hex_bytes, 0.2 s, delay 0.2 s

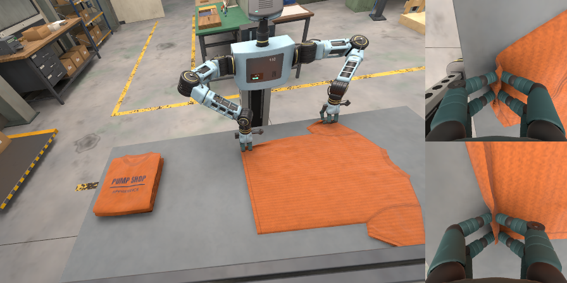R 71 821 727, 0 100 0, 6 0 -100, 1, tips 19 -11 126, 19 6 124, -19 10 125, -19 -8 125. L 555 822 880, 0 100 0, 6 0 -100, 1, tips 19 12 126, 19 -5 123, -19 -8 125, -19 9 125. Base. Camera 1635, -10 71 70, 99 13 0

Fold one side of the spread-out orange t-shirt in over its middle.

7FD822801800800800E7880177783C8008D385D8008D6864800728863801814802800800800E698008898428007248688007308638008D2869800800800
